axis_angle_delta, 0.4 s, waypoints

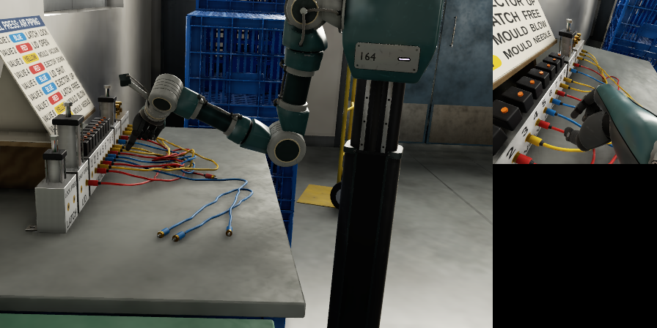R 74 -619 107, 11 -46 -88, -94 -34 6, 8, tips 15 30 124, 15 64 126, 6 44 74, -10 40 66, -21 39 60. Base. Camera 1370 104 492, -92 -28 -28, -31 95 5

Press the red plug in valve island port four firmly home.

position: 0.5 -1.3 -1.4; gripper: 0.8; thumb: 0.0 0.0 0.0; index: 0.0 0.0 0.0; middle: 0.0 0.0 0.0; ring: 0.0 0.0 0.0; little: 0.0 0.0 0.0
base: 0.0 0.0 0.0
